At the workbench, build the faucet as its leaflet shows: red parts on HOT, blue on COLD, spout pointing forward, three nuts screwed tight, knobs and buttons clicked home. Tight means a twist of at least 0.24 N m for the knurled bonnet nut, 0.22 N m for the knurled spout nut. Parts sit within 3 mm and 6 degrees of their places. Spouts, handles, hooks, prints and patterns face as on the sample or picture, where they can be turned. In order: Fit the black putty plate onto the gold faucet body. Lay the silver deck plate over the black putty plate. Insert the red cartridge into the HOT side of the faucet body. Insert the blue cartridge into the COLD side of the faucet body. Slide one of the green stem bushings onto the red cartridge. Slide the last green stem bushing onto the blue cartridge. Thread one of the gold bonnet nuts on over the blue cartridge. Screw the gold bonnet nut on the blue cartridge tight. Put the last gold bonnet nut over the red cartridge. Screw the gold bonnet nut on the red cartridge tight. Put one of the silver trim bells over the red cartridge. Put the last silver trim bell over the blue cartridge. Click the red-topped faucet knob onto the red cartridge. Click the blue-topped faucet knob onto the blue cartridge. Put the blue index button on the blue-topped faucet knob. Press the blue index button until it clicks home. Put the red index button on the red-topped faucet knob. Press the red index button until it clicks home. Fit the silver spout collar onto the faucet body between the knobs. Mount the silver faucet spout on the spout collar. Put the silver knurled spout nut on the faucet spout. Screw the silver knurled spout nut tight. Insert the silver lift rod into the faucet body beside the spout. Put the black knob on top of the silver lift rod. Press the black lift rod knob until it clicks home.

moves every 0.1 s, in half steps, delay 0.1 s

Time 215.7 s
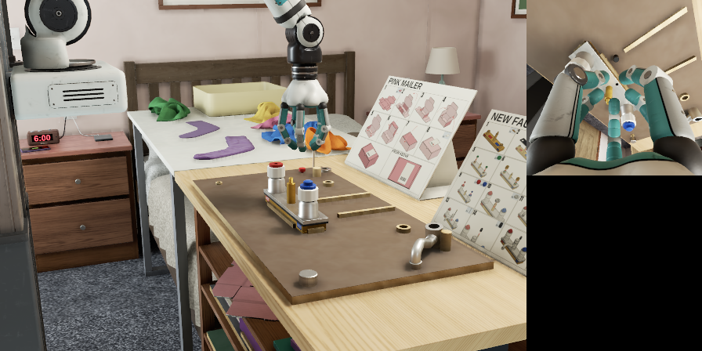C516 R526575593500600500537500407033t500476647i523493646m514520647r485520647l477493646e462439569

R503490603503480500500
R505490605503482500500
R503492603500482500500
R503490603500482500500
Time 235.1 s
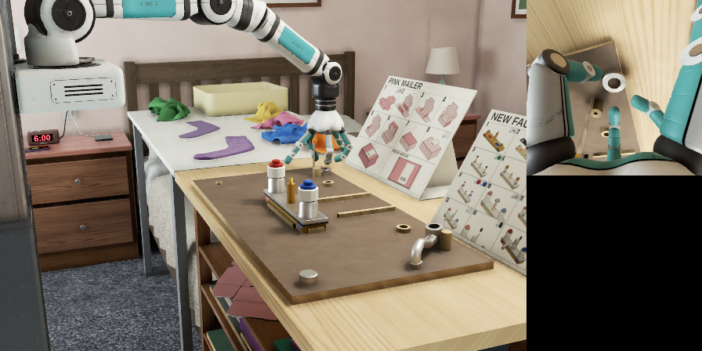C516 R546605664500600500564500423049t500467635i612464629m519526633r481526633l387464629e472496612

Rt500499499
Rt500502497i499500500m499498499r501498499l500500501
Rt500510494i496501503m495493496r505493496l505502504
Rt500501498i501500499m500501500r500501500l500501500
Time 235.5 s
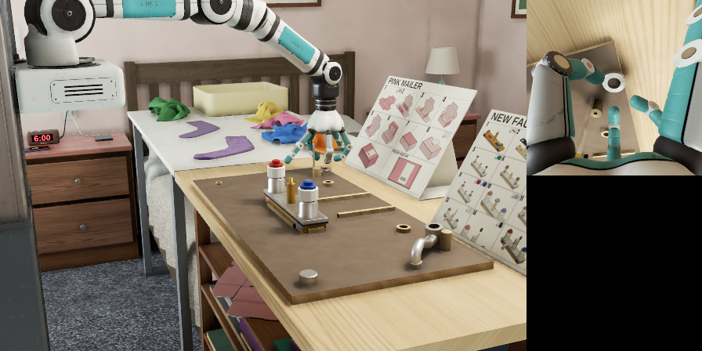C516 R546605664500600500564500423044t500469634i611464631m518524632r482524632l387463629e472496612

Ri504499496m502503502
Ri504499497l498499498
Ri504499496l498499498
R497504497i504499496r499501501l498499498
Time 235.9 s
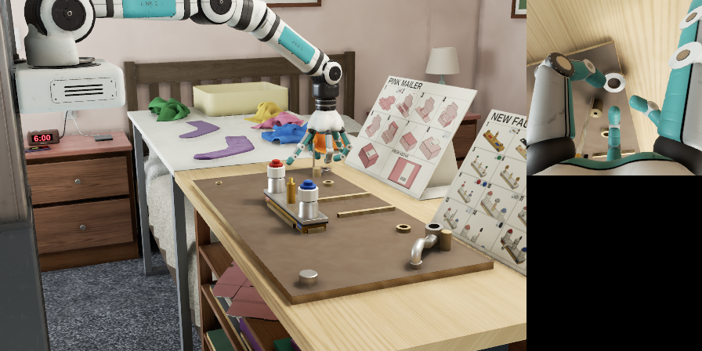C516 R546605664500600500564500423045t500469632i610464632m518525633r482525632l392465633e472496612

R497512497i502499498l496499496
R497522497
R499528499
R499528499l498499498
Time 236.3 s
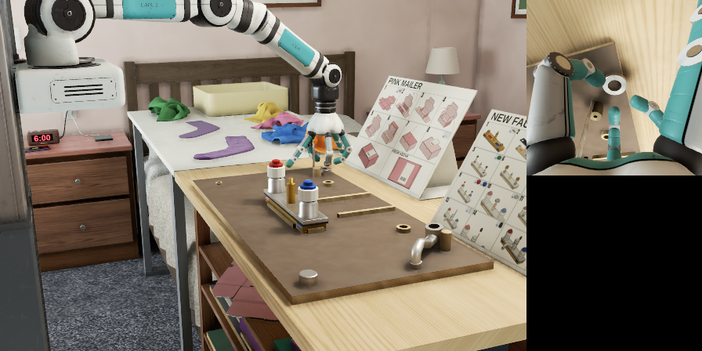C516 R546608664500600500564500423047t500469632i613463629m518525633r482525633l392465633e472499612

R499524499
R497516497501502499500
R499508496
Rl496499496
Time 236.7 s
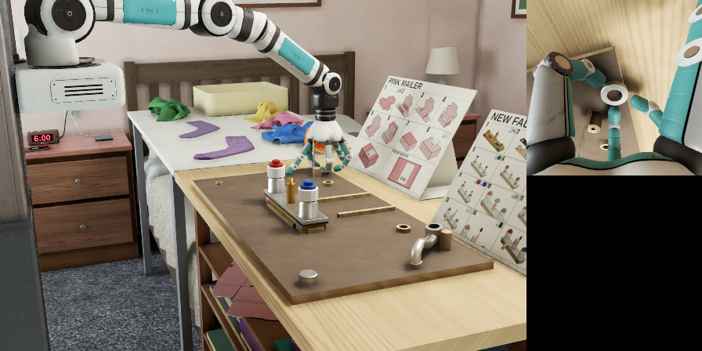C516 R545613664500600500564500423047t500469632i613463629m518525633r482525633l392465634e472502612

Rl499500500
R499500499l499500499
Rt500502500m498497500r502497500l495499495
R500502500t500504500m497496500r503496500
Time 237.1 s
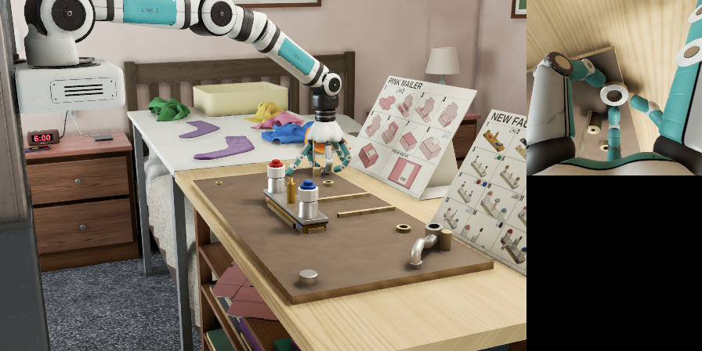C516 R546613664500600500564500423047t500469632i613463629m518525633r482525633l391465633e472502612

Rm497496500r503496500l496499497
Rt500502500m497496500r503496500
Rt500503500m497496500r503496500
Rt500505500m497496500r503496500
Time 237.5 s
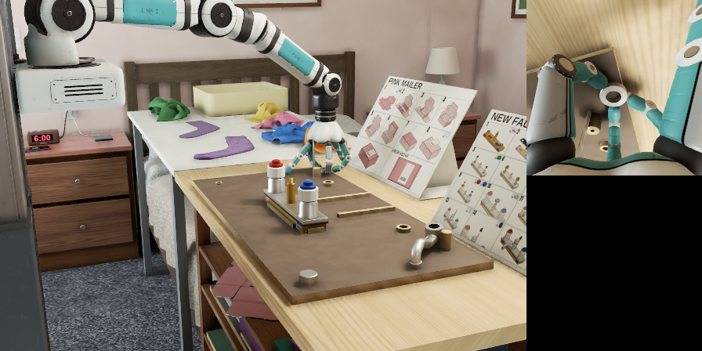C516 R546613664500600500564500423037t500473632i613463629m515521633r485521633l387463629e472503612

Rm497496500r501498500
Rt500501499m499498498r501499499
R497502497t500502498i498501502m498497497r502497498l503501503
Rt500504496i495502505m496495495r503496496l506502505
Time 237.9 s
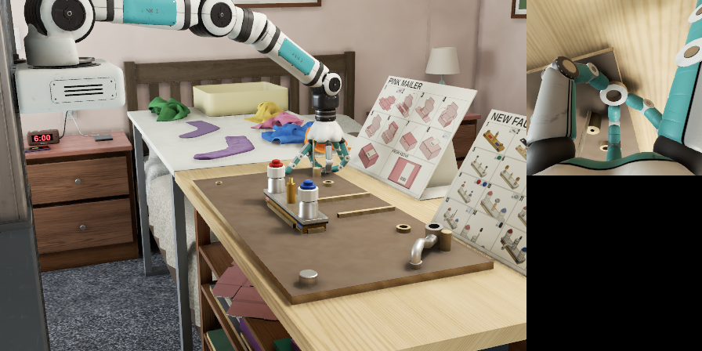C516 R546613664500600500564500423033t500474633i612463630m514519633r486520633l387464629e472503612

R497494497i494502505r503496497l506502505
R497484497t500505497i494502505r503495497l506502505
R497462497i494502505l506502505
R497438494i494502505m497496498r503496498l506502505
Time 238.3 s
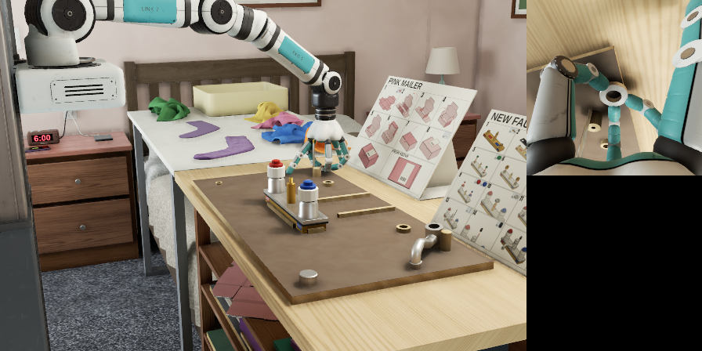C516 R546610664500600500564500423032t500475632i606466635m513519632r486519632l395466636e472499612

R497416489500502500500i494502505l506502504
R495402480l506502504
R489396466500504500500
R485400450l506502503
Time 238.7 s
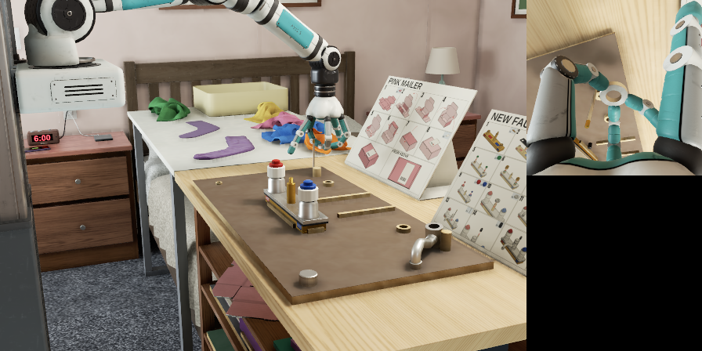C516 R544587659501600500562500422032t500475632i600468640m513519633r486519632l402468641e470478610

R479416433499504501500
R474438416l505501503
R468462402500502503500l505501502
R467484395500504500500
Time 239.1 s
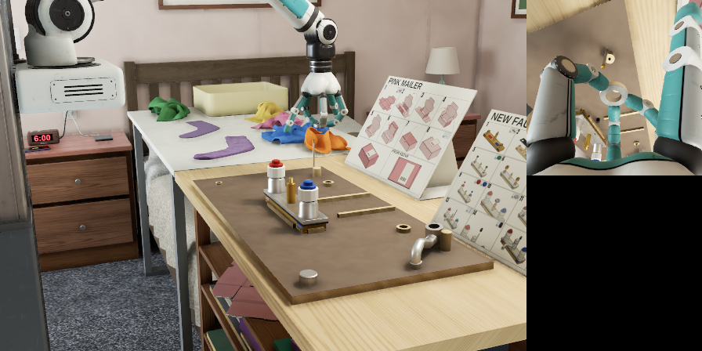C516 R540576644500600500561500421032t500475632i600468640m513519633r486519632l407470644e466458600

R467500392500504500500
R466508394
R466512394499504501500
R466514391
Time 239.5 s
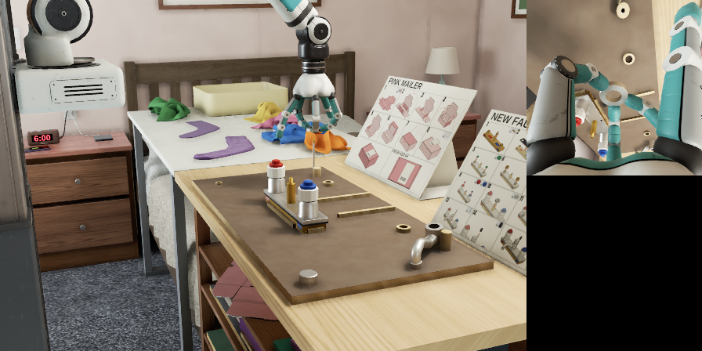C516 R533577621500600500559500419032t500475632i600468640m513519633r486519632l410471645e463447590

R466512391
R466512394500504500500
R466512394
R467514392499504501500
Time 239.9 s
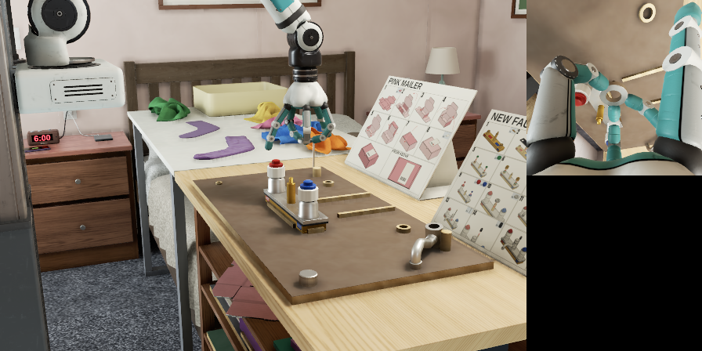C516 R525580596500600500557500418032t500475632i600468640m513519633r486519632l410471645e461441579

R467516392
R466520394500502500500
R468524402500504500500
R472530418
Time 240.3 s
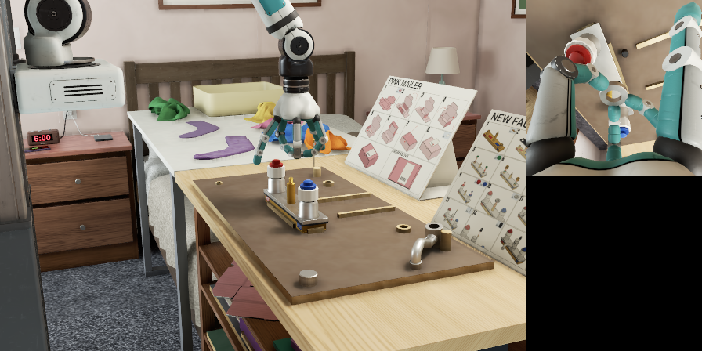C516 R519583576500600501555501416032t500475632i600468640m513519633r486519632l410471645e461438569

R479532442
R488528467
R494518486
hold
